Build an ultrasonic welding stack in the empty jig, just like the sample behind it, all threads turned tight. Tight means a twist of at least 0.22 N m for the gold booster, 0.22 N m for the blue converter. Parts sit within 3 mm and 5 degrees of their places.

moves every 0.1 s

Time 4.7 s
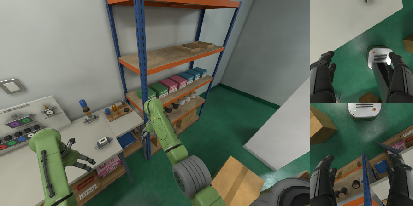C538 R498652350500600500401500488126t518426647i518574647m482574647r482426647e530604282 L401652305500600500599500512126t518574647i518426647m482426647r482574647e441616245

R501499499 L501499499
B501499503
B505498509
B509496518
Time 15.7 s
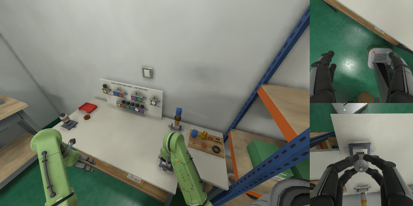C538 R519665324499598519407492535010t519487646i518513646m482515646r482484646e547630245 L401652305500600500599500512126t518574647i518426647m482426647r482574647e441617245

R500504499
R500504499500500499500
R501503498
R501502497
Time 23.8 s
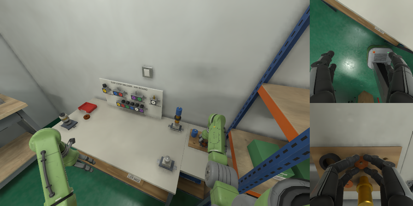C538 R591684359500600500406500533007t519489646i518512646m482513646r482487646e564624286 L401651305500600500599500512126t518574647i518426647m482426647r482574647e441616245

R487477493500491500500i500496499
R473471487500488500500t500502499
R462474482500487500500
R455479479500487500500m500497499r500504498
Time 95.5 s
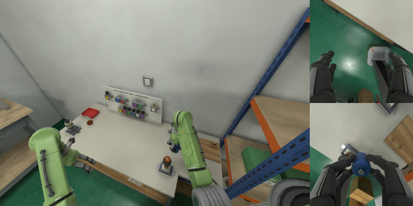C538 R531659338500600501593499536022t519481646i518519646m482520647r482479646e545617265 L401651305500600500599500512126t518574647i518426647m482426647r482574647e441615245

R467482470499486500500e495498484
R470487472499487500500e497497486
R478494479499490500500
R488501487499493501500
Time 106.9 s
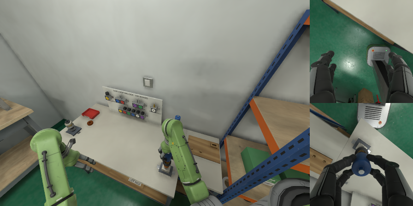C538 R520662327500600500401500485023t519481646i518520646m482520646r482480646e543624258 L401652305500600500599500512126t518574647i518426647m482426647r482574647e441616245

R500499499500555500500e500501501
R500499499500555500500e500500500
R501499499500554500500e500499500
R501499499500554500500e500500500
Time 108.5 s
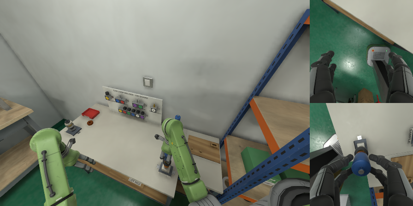C538 R519661327500600500551500586039t519473647i518527647m482527647r482472647e543626259 L401652305500600500599500512126t518574647i518426647m482426647r482574647e441616245

Rt499498500i500502500m500502500r500498500
R500500499501494500500
R500499499501473500500
R501499498500454500500r500501500
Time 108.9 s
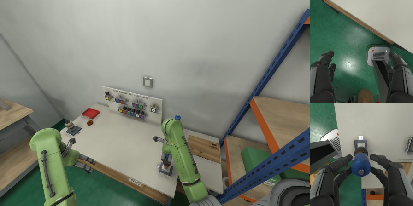C538 R519661327500600500525500597041t518472647i518528647m482528647r482471647e543626259 L401652305500600500599500512126t518574647i518426647m482426647r482574647e441616245

R501500498500446500500
R500500499500445500500
R500499500500446500500
R501499499500446500500
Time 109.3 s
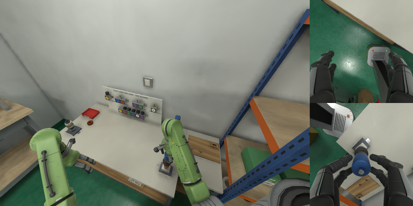C538 R519661327500600500446500584041t518472647i518528647m482528647r482472647e543622257 L401652305500600500599500512126t518574647i518426647m482426647r482574647e441616245

R501499499500445500500e500496499
R501499499500446500500e500500501
R501499499500446500500
R500500499500445500500e500498501
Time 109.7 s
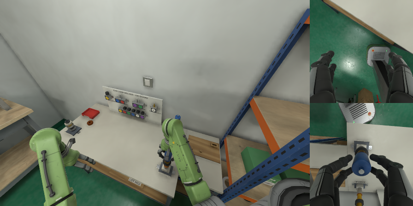C538 R520661327500600500401500516041t518472647i518528647m482528647r482472647e543620257 L401651305500600500599500512126t518574647i518426647m482426647r482574647e441616245

R500500499500445500500e499501502
R500499499500445500500e499501502
R501499499500446500500e499500501
R501500499500446500500e500499501
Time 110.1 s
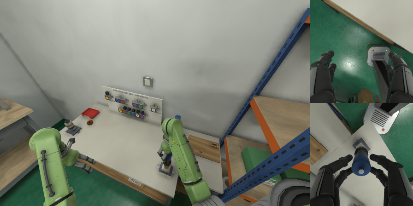C538 R519660327500600500421500438041t518472647i518528647m482528647r482472647e543620257 L401651305500600500599500512126t518574647i518426647m482426647r482574647e441616245

R501499499500445500500e500500501
R501499499500445500500e500500501
R500500499500445500500e500500500
R500500499500445500500e500500500
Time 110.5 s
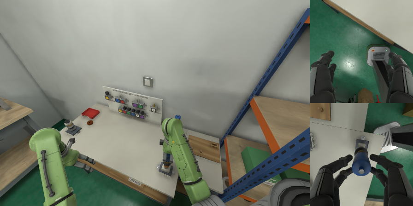C538 R519661327500600499493499400041t518472647i518528647m482528647r482472647e543620257 L401651305500600500599500512126t518574647i518426647m482426647r482574647e441616245

R501499499500446500500e500500500
R501499499500446500500e500501500
R500499499500445500500e500500499
R500500499500445501500e500501500
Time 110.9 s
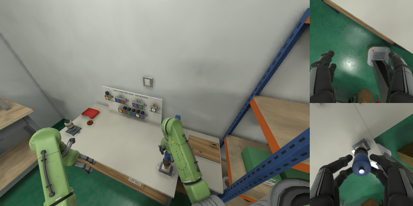C538 R519660327501600500569499427041t518472647i518528647m482528647r482472647e543620257 L401651305500600500599500512126t518574647i518426647m482426647r482574647e441616245

R501500499500445501500e500500499
R501499499501445500500t500505500i500496500m500495500r500504500e500500499
R501499499501445500500t500506500i500495500m500494500r500505500e500500500
R500500499500452500500t500506500i500495500m500494500r500505500e500500500
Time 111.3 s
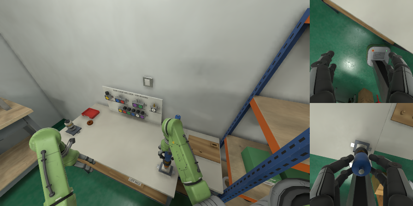C538 R519661327500600500600500501033t518476647i518525647m482524647r482475647e543620257 L401651305500600500599500512126t518574647i518426647m482426647r482574647e441616245

R500499499500473500500t500506500i500495500m500494500r500505500
Rt500506500i500495500m500494500r500505500
Rt500501499i500495500m500499499r500505500
Rt500503499i500498500m500496499r500501500
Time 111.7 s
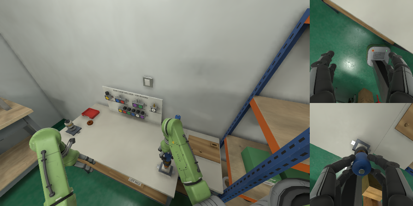C538 R519660327500600500599500516027t518479647i518522647m482522647r482479647e543620257 L401651305500600500599500512126t518574647i518426647m482426647r482574647e441616245

R501500499500507500500t500508497i500490497m500488496r500508497
R501500499500528500500t500514495i500483493m500481493r500516494
R501500499500546500500t500516494i500479491m500477491r500520492
R500499499500553500500t500516494i500481492
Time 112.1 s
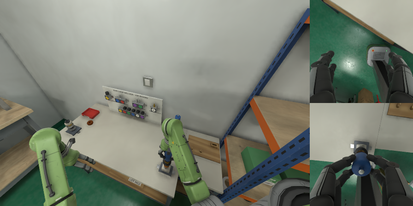C538 R519661327500600500595500468024t519480646i518520646m482520647r482480646e543622258 L401651305500600500599500512126t518574647i518426647m482426647r482574647e441616245

R500499499500555500500e499504502
R500499499500555500500e500500500
R501499499500555500500e500499500
R501499499500555500500e500499500
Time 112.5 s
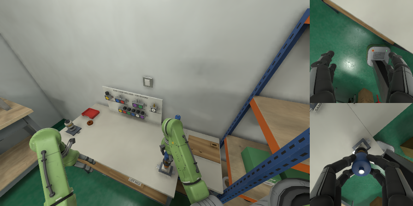C538 R519661327500600500540500408023t519481646i518520646m482520647r482480646e543623258 L401651305500600500599500512126t518574647i518426647m482426647r482574647e441616245

R500499499500555500500e500500500
R500499499500554500500e500500501
R500499499500555500500e500499500
R501499499500555500500e500498500
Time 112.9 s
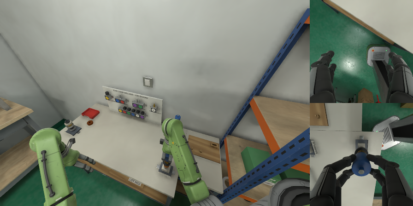C538 R519661327500600500459500409023t519481646i518520646m482520647r482480646e543623258 L401652305500600500599500512126t518574647i518426647m482426647r482574647e441616245

R501499499500555500500
R500499499500555500500e500501501
R500499499500555500500e500498500
R501499499500554500500e500499500
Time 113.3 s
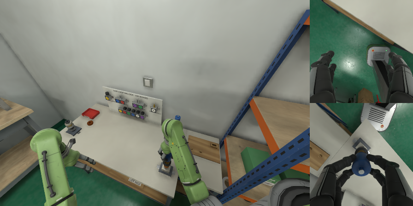C538 R519662327500600500405500469023t519481646i518520646m482520647r482480646e543624258 L401652305500600500599500512126t518574647i518426647m482426647r482574647e441616245

R501499499500554500500e500500501
R500499499500555500500e500500501
R500499499500555500500e500499500
R501499499500555500500e500500500
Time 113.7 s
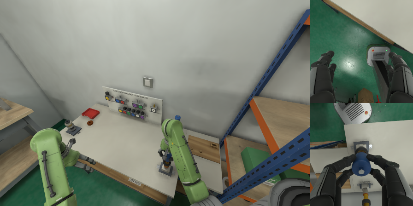C538 R519662327500600500413500549023t519481646i518520646m482520647r482480646e543624258 L401652305500600500599500512126t518574647i518426647m482426647r482574647e441616245

R501500499500555500500e500500500
R500499499500555500500e500500500
R500499499500555500500e500499500
R501500499500555500500e500501500
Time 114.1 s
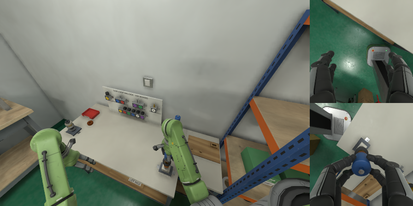C538 R519662327500600500477500597023t519481646i518520646m482520647r482480646e543624258 L401652305500600500599500512126t518574647i518426647m482426647r482574647e441617245

R501500499501555500500t499509497i501488496m501486495r501512496e500502500
R500499499501555500500t500502499i500497499m500497499r500503499
R500499499500548500500t500499500i500501500m500501500r500499500
R501500499500527501500t500499500i500501500m500501500r500499500
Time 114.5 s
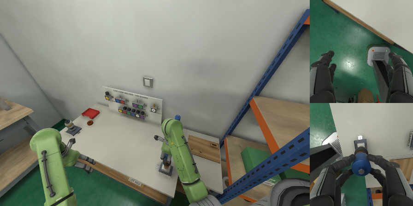C538 R519661327500600500548500587026t519479647i518521646m482522647r482479646e543626259 L401652305500600500599500512126t518574647i518426647m482426647r482574647e441616245

R501500499t500498500i500502500m500501500r500498500
R500500499500501500500t500498500i500502500m500502500r500498500
Rt500493500i500507500m500506500r500493500
Rt499493500m500507500r500492500
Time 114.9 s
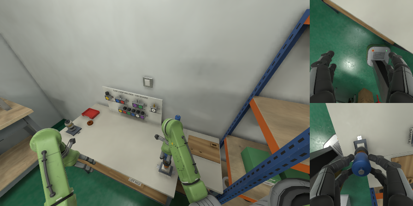C538 R519662327500600500551500586035t519475647i518525646m482525647r482475646e543626259 L401652305500600500599500512126t518574647i518426647m482426647r482574647e441616245

R501499499t499495500i500504500m500505500r500495500
Rt499499500m500502500r500499500
R501500499500490500500
R501500499500468500500
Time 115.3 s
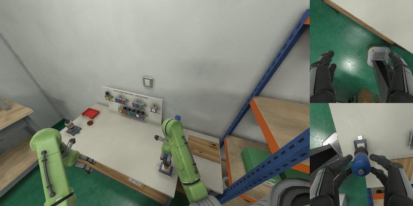C538 R519662327500600500539500592040t518472647i518528646m482529647r482472646e543626259 L401652305500600500599500512126t518574647i518426647m482426647r482574647e441616245

R500499499500451500500m500499500
R500499499500446500500
R501499498500446500500
R501499499500445500500
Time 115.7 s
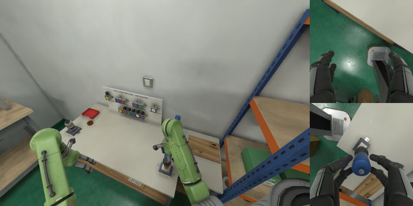C538 R520661327500600500460500592040t518472647i518528646m482528647r482472646e543622257 L401652305500600500599500512126t518574647i518426647m482426647r482574647e441616245

R500500499500445500500e500496499
R500500499500446501500
R501500499500446500500e500499500
R501499499500445500500e500501501
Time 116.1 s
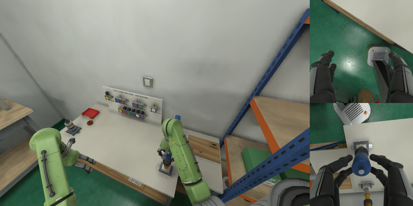C538 R519661327500600500405500532040t518472647i518528646m482528647r482472646e543620257 L401651305500600500599500512126t518574647i518426647m482426647r482574647e441616245

R500499499500445500500e500501501
R500499499500446500500e500501501
R501499499500446500500e500500501
R501499499500445500500e500500501
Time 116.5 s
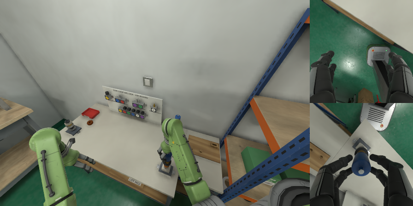C538 R519661327500600500412500452040t518472647i518528646m482528647r482472646e543620257 L401651305500600500599500512126t518574647i518426647m482426647r482574647e441616245

R501499499500445500500e500499501
R500500499500445500500e500499501
R500500499500445500500e500500501
R501500499500446500500e500501501
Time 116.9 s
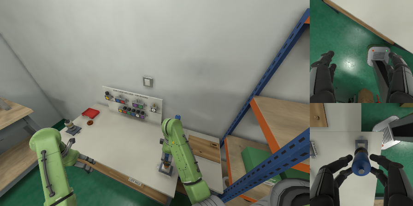C538 R519661327500600500476500403040t518472647i518528646m482528647r482472646e543620257 L401651305500600500599500512126t518574647i518426647m482426647r482574647e441616245

R501499499500446500500e500501500
R501499499500445500500e500500500
R500499499500445501500e500500500
R500499499500445501500e500500500
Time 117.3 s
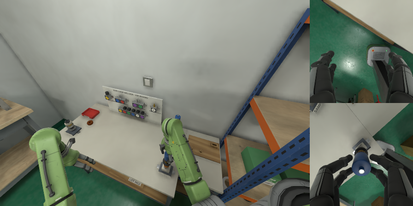C538 R519661327500600499556500417040t518472647i518528646m482528647r482472646e543620257 L401651305500600500599500512126t518574647i518426647m482426647r482574647e441616245

R501500499501445500500e500500500
R501500499501446500500e500500500
R500499499500446500500t500505500i500495500m500494500r500504500e500500501
R500499499500445500500e500500501
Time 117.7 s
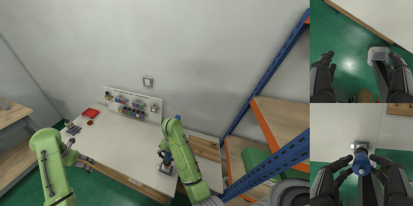C538 R519661327500600500599500485036t518474647i518526646m482526647r482473646e543620257 L401651305500600500599500512126t518574647i518426647m482426647r482574647e441616245

R501500499500455500500t500505500m500494500r500504500e500500500
R501500499500478500500t500505500i500495500m500494500r500504500
R501499499500494500500t500505500i500495500m500499500r500504500
Rt500501499r500504500
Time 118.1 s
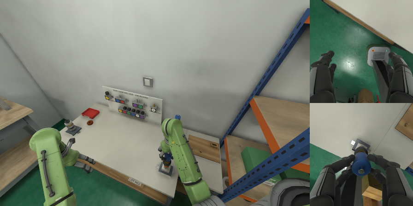C538 R519661327500600500599500516028t518479647i518522647m482522647r482478646e543620257 L401651305500600500599500512126t518574647i518426647m482426647r482574647e441616245

Rt500500499i500501500r500504500
R500500499500511500500t500504499i500496499m500495499r500502500
R500500499500532500500t500510497i500489496m500487496r500509497
R501499499500549500500t500513497i500484495m500483494r500513496
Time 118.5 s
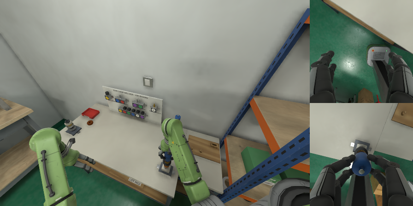C538 R519661327500600500599500484026t518480646i518521646m482521647r482479646e543621258 L401651305500600500599500512126t518574647i518426647m482426647r482574647e441616245

R501500499500554500500t500512496i500484494m500483494r500514495
R500499499501555500500t500513496i500483494m500482493r500515494e500503501
R500499499500555500500t500514495i500481493m500480492r500517493e500498499
R501499499500554500500t500515494i500480492m500479491r500518493e500499500
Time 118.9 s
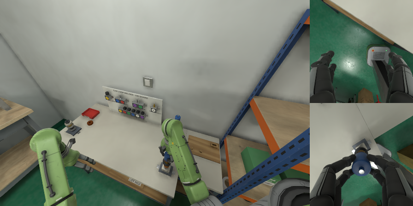C538 R519662327500600500555500416024t519480647i518520646m482520646r482480646e543624258 L401652305500600500599500512126t518574647i518426647m482426647r482574647e441616245

R501499499500555500500m500479492e500500501
R500499499500555500500e500499501
R500499499500555500500e500499500
R501499499500555500500e500500501
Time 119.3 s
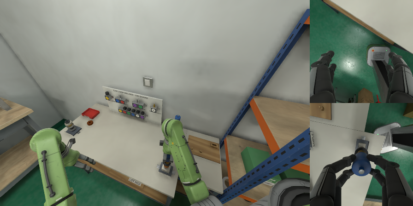C538 R519662327500600500475500403024t519481646i518520646m482520646r482480646e543624258 L401652305500600500599500512126t518574647i518426647m482426647r482574647e441616245

R501499499500554500500e500499501
R500499499500555500500e500499500
R500499499500555500500e500500501
R501499499500555500500e500500501
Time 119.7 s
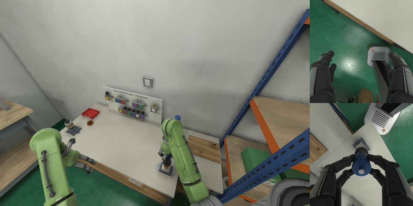C538 R519661327500600500412500453024t519481646i518520646m482520646r482480646e543624258 L401652305500600500599500512126t518574647i518426647m482426647r482574647e441616245

R501499499500555500500e500499500
R500499499500554500500e500500500
R500499499500555500500e500501500
R500499499500555500500e500500500
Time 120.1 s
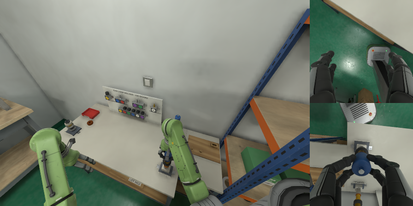C538 R519661327500600500406500534024t519481646i518520646m482520646r482480646e543624258 L401652305500600500599500512126t518574647i518426647m482426647r482574647e441616245

R501499499500555500500e500500499
R501500499500555500500e500500499
R500500499500555500500e500500499
R500499499501555500500e500500499
